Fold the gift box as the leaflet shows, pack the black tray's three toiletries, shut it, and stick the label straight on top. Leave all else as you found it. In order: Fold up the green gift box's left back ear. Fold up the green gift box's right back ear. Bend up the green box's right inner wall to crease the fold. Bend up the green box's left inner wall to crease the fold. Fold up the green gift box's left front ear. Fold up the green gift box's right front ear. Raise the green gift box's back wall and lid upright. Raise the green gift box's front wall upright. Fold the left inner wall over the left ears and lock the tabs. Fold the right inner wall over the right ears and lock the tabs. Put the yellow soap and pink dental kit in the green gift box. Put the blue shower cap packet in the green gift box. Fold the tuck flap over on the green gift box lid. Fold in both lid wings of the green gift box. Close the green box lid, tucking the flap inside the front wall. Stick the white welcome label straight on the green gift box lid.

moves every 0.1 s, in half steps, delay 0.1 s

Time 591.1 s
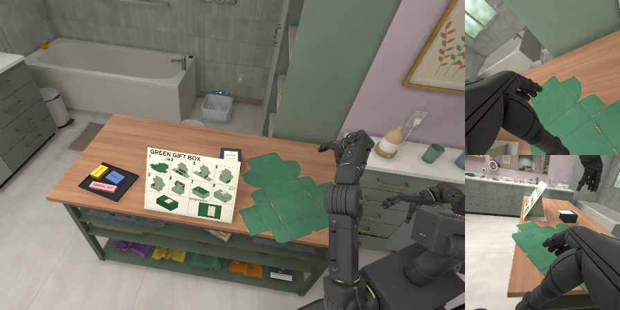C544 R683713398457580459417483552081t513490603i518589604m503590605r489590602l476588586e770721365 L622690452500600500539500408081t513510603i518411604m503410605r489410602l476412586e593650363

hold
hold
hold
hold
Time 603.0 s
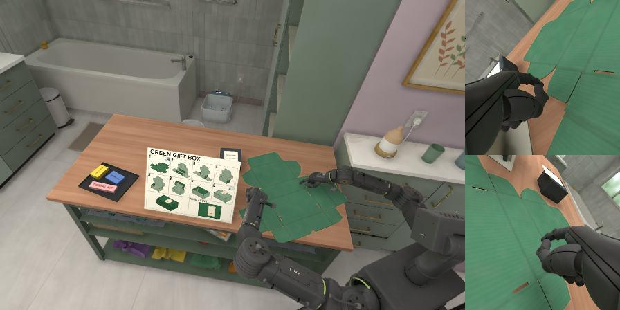C544 R618755461492600505417490555000t527565580i524592602m505534554r492531550l481532546e713722424 L544752432496600506492506401000t527434579i524408602m505466554r492468549l482469546e530690335

R499548517
R501532504
R501522501
R501518499
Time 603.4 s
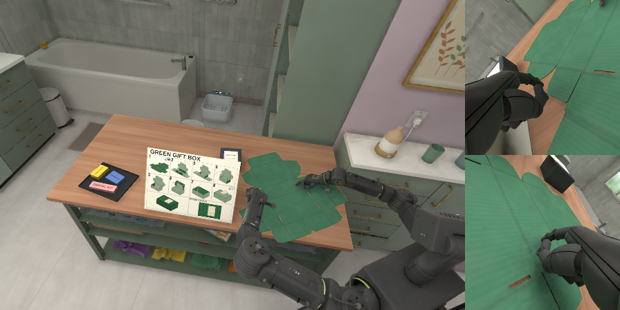C544 R618765466493600505417492555000t527565580i524592602m505534554r492531550l481532546e710726424 L544752432496600506492506401000t527434579i524408602m505466554r492468549l482469546e530690335

R501514499i500501500
hold
hold
Ri500499500
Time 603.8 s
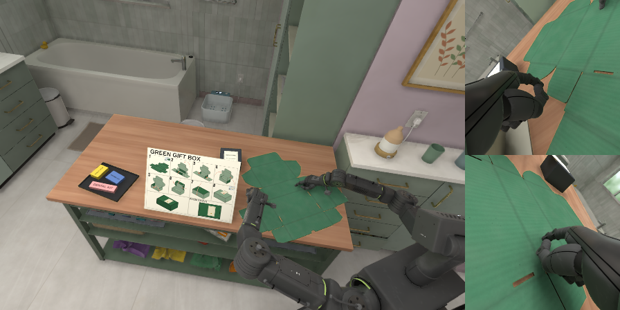C544 R618767466492600506417490555000t527565580i524595601m505534554r492531550l481532546e710727423 L544752432496600507492506401000t527434579i524408602m505466554r492468549l482469546e530690335

hold
hold
R506506503i499497500 L501508501
R512506507i499496501 L503520506
